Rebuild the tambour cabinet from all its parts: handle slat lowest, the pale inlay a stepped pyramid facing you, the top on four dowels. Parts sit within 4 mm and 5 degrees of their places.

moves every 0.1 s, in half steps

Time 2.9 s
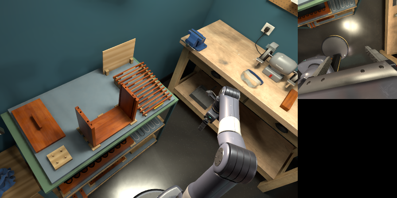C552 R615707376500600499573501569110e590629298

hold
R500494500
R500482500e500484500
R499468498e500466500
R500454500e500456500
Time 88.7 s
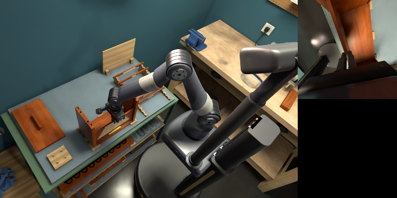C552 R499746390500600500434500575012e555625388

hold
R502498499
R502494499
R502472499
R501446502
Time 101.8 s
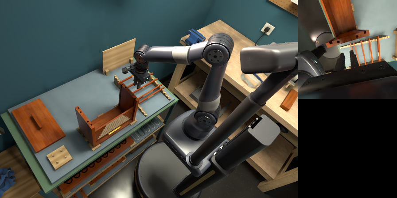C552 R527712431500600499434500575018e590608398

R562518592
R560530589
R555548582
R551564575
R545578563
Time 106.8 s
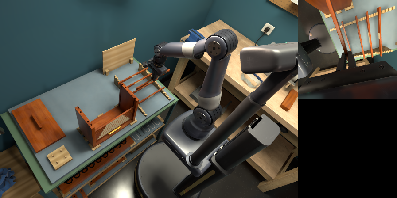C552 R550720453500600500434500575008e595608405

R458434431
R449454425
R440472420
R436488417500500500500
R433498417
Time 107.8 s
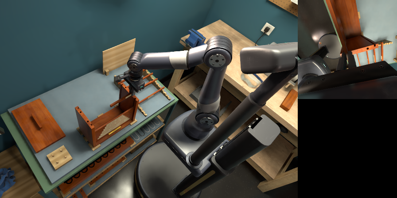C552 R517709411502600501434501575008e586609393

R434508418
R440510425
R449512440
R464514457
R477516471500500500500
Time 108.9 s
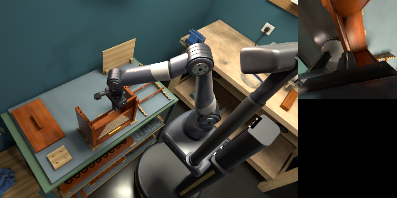C552 R499715390503600502434501575008e571615387

hold
R504500503
hold
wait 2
R500504500
R499510498501500502500
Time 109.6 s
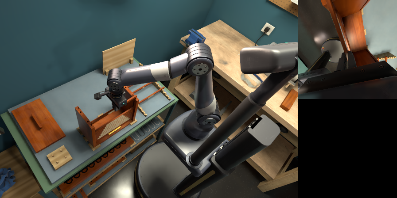C552 R499715390503600502434501575008e571615387

R499514498
R501516497
R502520499498500501500
R503528501497500504500
R504540503
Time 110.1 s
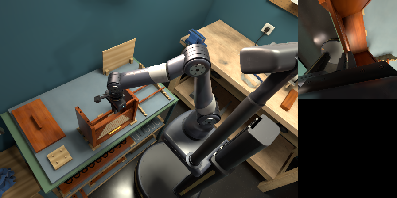C552 R499721390501600501434500575008e569616387

R503552501498500501500
R503562501498500501500
R503566501
R503550501
R503530501
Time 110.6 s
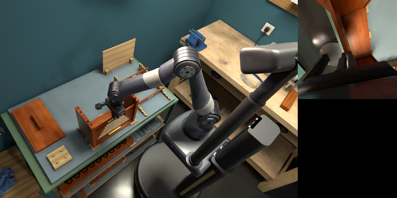C552 R499736390501600500434500575008e561621388

R503512501
hold
hold
hold
R503498501500500500510
hold
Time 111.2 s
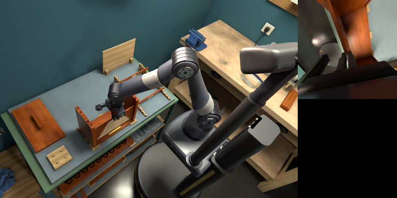C552 R499738390501600500434500575008e560622388

hold
hold
R500484500
R500460500
R503432507
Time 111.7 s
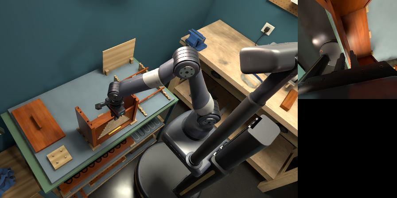C552 R499734390501600500434500575018e562620388

R509408520
R515406541
R522420565
R528444586
R533466602
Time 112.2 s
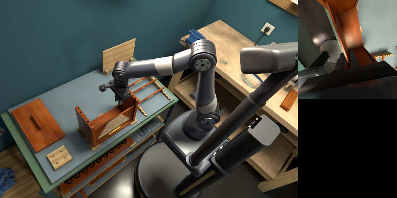C552 R503713403500600500434500575018e575613392

R536484607500500500500
R536496607
R534498608
R534500608
R537500609
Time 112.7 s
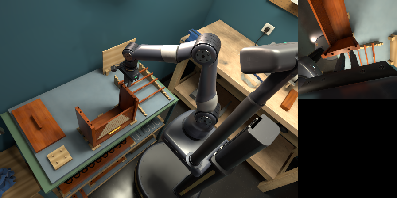C552 R512711429500600499434501575018e579612402

R536500607
R534504608
R536514607
R536526603
R534538599
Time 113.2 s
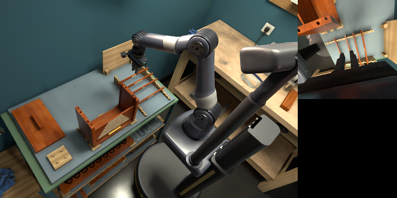C552 R522714461500600499434501575018e579616414

R532556589
R530572577
R526586563
R521594548
R518602533
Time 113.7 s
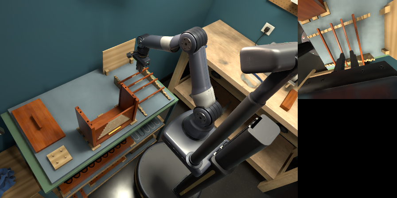C552 R529735480500600499434501575018e574626430

R517606521
R512592512
R507570505
R504540503
R503514501
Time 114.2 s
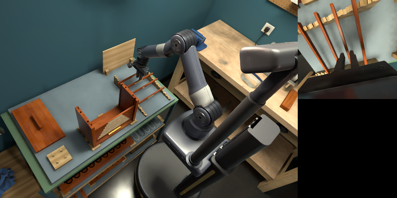C552 R532756484500600499434501575018e569637439

hold
hold
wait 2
R502498495
hold
hold
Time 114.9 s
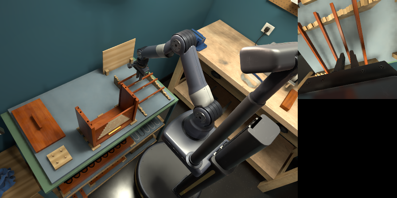C552 R532757483500600500434500575018e568637439

hold
R502514499
R502530499
R500536500
R500528500
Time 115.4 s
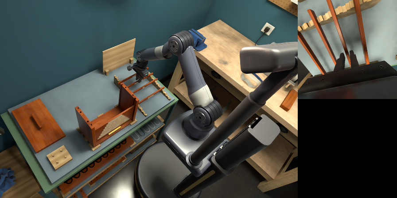C552 R532763483500600500434501575018e567640441

R502516499
hold
hold
R502498499500500500482
hold
R502500499
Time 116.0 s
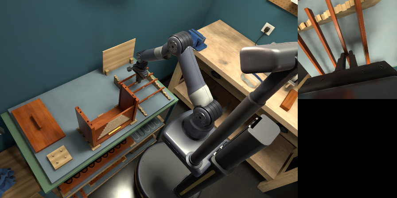C552 R532764484500600500434501575009e566641442

hold
hold
hold
R502478499
R503454496
R508436489
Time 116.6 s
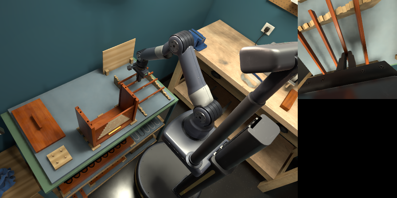C552 R532760483500600500434500575008e568638440

R514428482
R518416473
R522406467
R526398461
R525400459
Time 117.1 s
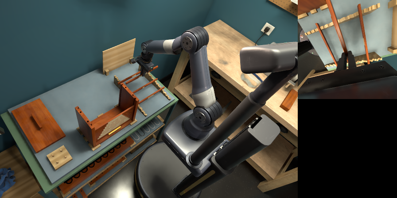C552 R536737476500600500434500575008e578623428

R517402452
R511408444
R500418431
R491428420
R477444411
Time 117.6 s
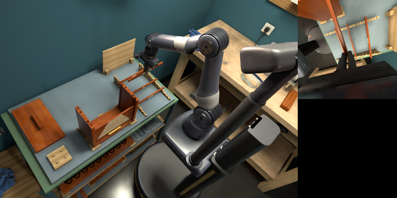C552 R538713459500600500434500575008e589611410

R466462405
R456480404499500498500
R450492404
R447500403
R448504405500500500500
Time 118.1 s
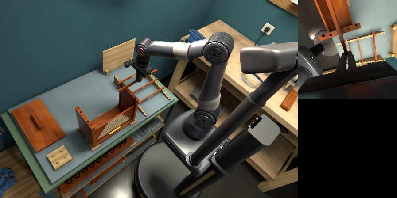C552 R525708434502600501434500575008e589608399

R446506406
R446506406
R446504406
R448504405500500500500
R449508407
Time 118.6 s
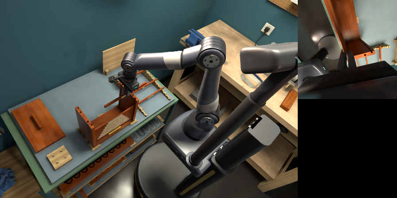C552 R511709409502600502434500575008e581610393

R451510412
R459510429
R471512448500500500500
R481516465
R489518477
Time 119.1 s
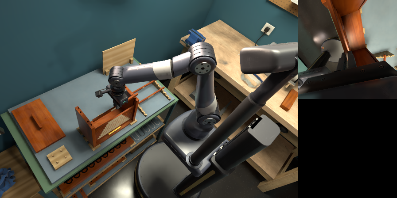C552 R500713392503600503434500575008e573614387

R495512489
hold
hold
hold
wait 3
R502498504
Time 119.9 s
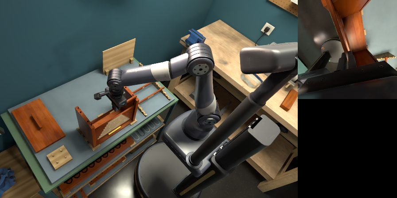C552 R499715390503600502434500575008e571615387

hold
hold
hold
R502506499
R501514497
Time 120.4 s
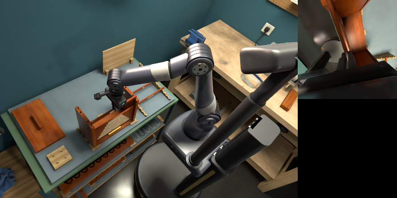C552 R499716390503600502434500575008e571615387

R500516496
R499516498
R500520500498500501500
R503526501496500502500
R504534503497500504500
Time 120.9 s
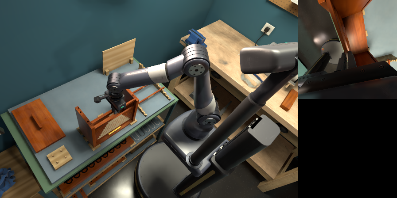C552 R499722390502600501434501575008e568616387

R504542503
R503548501
R503548501498500501500
R503536501
R503522501
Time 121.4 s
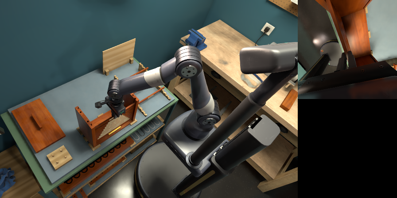C552 R499733390501600500434501575008e563620388

R502510499
R502504499
hold
hold
hold
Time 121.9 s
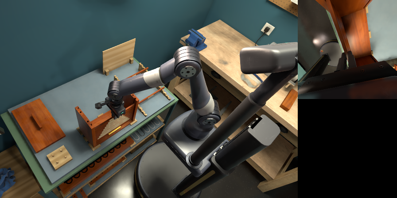C552 R499734390501600500434501575008e562620388

R503498501500500500510
hold
hold
hold
R503496501
R503474501
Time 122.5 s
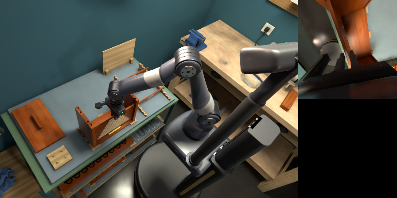C552 R499734390501600500434501575018e562620388

R504450503
R511426513
R522414527
R539422548
R554444567
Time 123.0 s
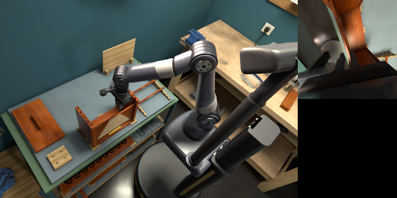C552 R505715397501600500434501575018e575613389

R562468579
R564484583
R566494586
R566498586
R567498585
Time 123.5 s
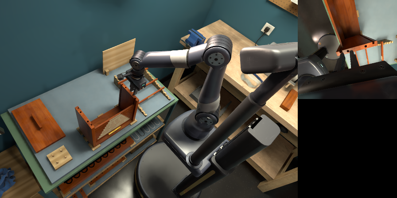C552 R522712419501600499434501575018e588608395

R567500585
R567506585
R567514585
R565526584
R561538577
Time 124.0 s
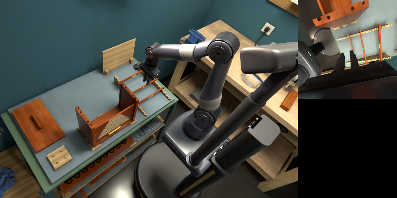C552 R540716442500600499434501575018e594607400

R556554571
R551568564
R542582551
R532592540
R525600530
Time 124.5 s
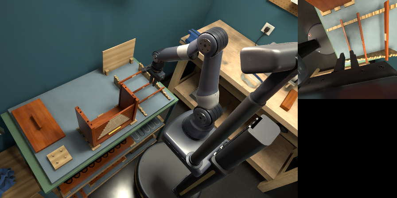C552 R552737456501600499434501575018e588612414

R518602520
R514602511
R510596506
R507576505
R504552505
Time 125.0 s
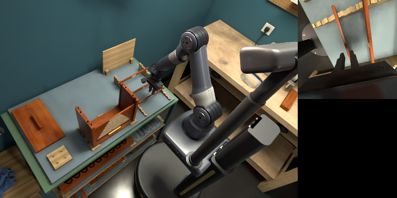C552 R554761459501600499434501575018e577625431

R503526501
hold
hold
hold
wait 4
R501514497
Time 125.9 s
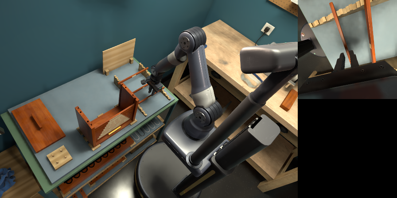C552 R554763458501600499434501575018e575627433

R501530497
R500536500
R500530500
R502518499
hold
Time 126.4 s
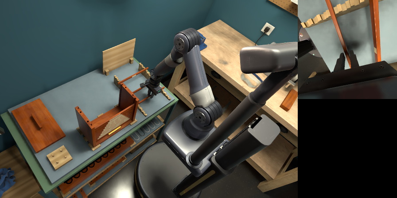C552 R554771458501600499434501575018e571633437

hold
R502498499501500502482
hold
hold
hold
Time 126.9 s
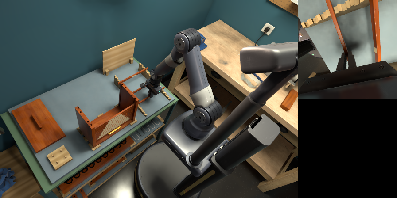C552 R554771458500600500434500575008e572633437

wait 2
R502478499
R502454499
R503436496
R504428494
R502414490
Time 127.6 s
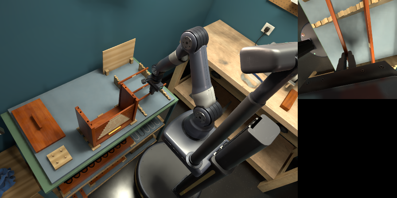C552 R554758458500600500434500575008e578624430

R503400488
R504394485
R504396485
R499396480
R492398473
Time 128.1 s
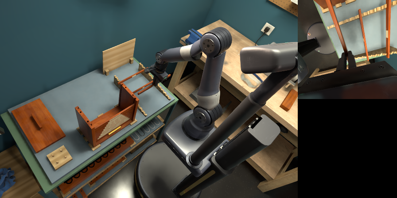C552 R555730454500600500434500575008e592610410

R481406460
R470414450
R455432437
R444452429499500498500
R434470423
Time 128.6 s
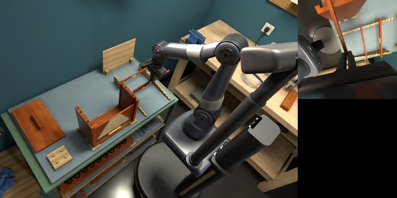C552 R545710439501600501434500575008e600606396

R431486420
R429498421
R429504421
R428506419500498500500
R428508419
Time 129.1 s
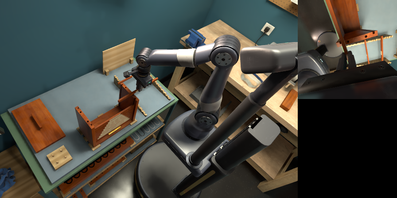C552 R526709418502600501433500574008e593607393

R426508420500500500500
R430508423
R432508424
R434510427500500500500
R447512441
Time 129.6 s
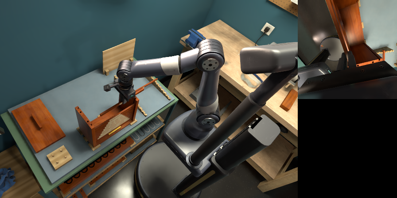C552 R507711398503600502433500575008e578611389

R462514458
R475516472
R484518481
R493512490
R499504498
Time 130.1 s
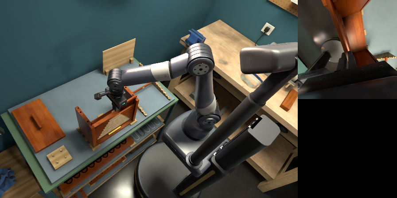C552 R500715390503600502433500575008e571615387

hold
hold
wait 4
R501506502
R501512502
R500516500
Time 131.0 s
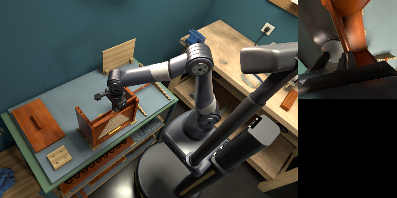C552 R499716390503600502433500575008e570615387

R500516500
R500520500498500501500
R503524501497500504500
R503528501
R503532501
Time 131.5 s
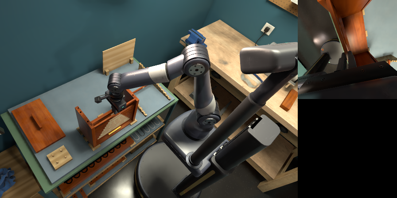C552 R499723390501600501433500574008e568616387

R503532501498500501500
R503530501
R503524501
R503518501
R503508501
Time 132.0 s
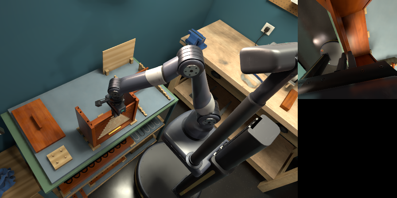C552 R499730390501600500433500574008e564619388

hold
hold
R503498501500500500510
hold
hold
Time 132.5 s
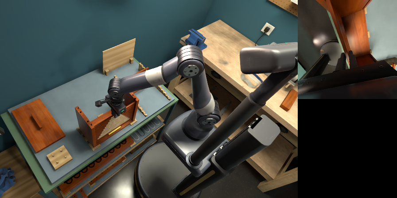C552 R499730390501600500433500575017e564619388

hold
R502484499
R502458499
R504436513
R508426536
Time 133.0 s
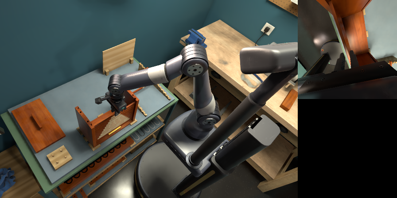C552 R499723391500600500433500575018e568616388

R514434562
R518452589
R521472605
R522488611
R522494611
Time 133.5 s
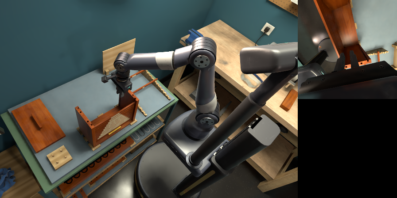C552 R504712414500600499433501574018e575613396

R522498611
R522498611
R523500613
R524500610
R524500610
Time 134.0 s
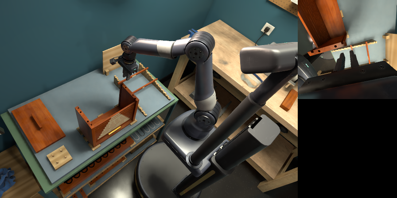C552 R510711444500600499433501574018e575616408

R524502610
R523508609
R524518606
R523532604
R523548595
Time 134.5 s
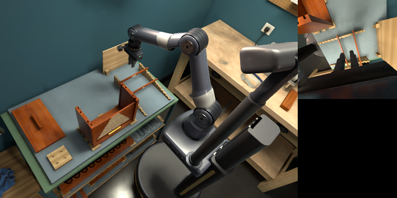C552 R516716473500600499433501574018e573623423

R524564586
R521580572
R520592555
R516600539
R513602527
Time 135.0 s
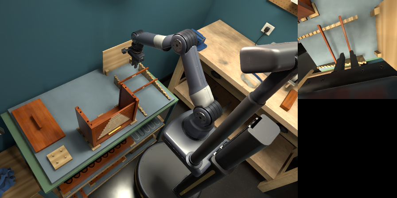C552 R521738492501600499433501574018e568636438

R511592515
R508570507
R505540502
hold
hold
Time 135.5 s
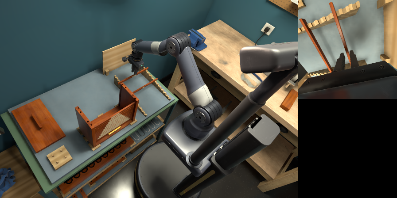C552 R523754494500600499433501574018e565644443

R502498499
R502500499
hold
hold
R501498497
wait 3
